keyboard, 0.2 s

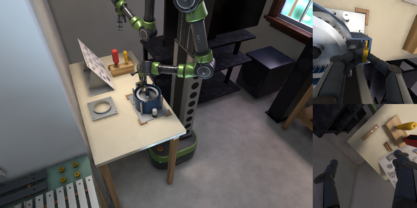R -273 745 1658, 0 100 -1, -19 -1 -98, 126, tips 0 -75 145, 12 74 146, -12 75 146. L -101 924 1150, -10 96 26, -39 -28 88, 6, tips 0 13 144, 12 -11 147, -12 -11 147. Base. Camera 1867, 0 71 70, 100 -1 0

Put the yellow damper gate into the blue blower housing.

L> r8 s1 k2 x6
